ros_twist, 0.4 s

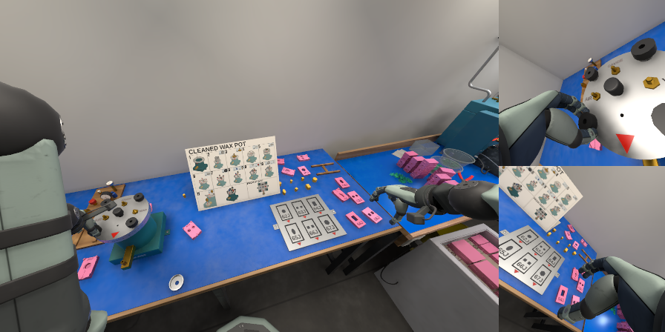R 442 -363 1078, 0 -1 -100, 98 17 0, 65, tips 13 1 105, 20 78 106, 6 78 106, -8 34 56. L 345 509 1004, -1 0 -100, -50 -87 0, 25, tips 12 -21 104, 20 -58 106, 5 -59 105, -8 -34 50. Base. Camera 136 7 1500, 74 6 -67, 8 -100 0

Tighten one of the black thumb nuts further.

right_twist: {linear: {x: 0.000, y: 0.001, z: 0.000}, angular: {x: 0.00, y: 0.00, z: 0.00}}
right_gripper: {position: 0.065}
right_thumb: {thumb_x: 0.000, thumb_y: 0.000, thumb_z: 0.000}
right_index: {index_x: 0.000, index_y: 0.000, index_z: 0.000}
right_middle: {middle_x: 0.000, middle_y: 0.000, middle_z: 0.000}
right_ring: {ring_x: 0.000, ring_y: 0.000, ring_z: 0.000}
left_twist: {linear: {x: -0.004, y: 0.002, z: -0.003}, angular: {x: -0.01, y: -0.02, z: -1.95}}
left_gripper: {position: 0.010}
left_thumb: {thumb_x: 0.000, thumb_y: 0.000, thumb_z: 0.000}
left_index: {index_x: 0.000, index_y: 0.000, index_z: 0.000}
left_middle: {middle_x: 0.000, middle_y: 0.000, middle_z: 0.000}
left_ring: {ring_x: 0.000, ring_y: -0.003, ring_z: -0.005}
cmd_vel: {linear: {x: 0.000, y: 0.000}, angular: {z: 0.000}}
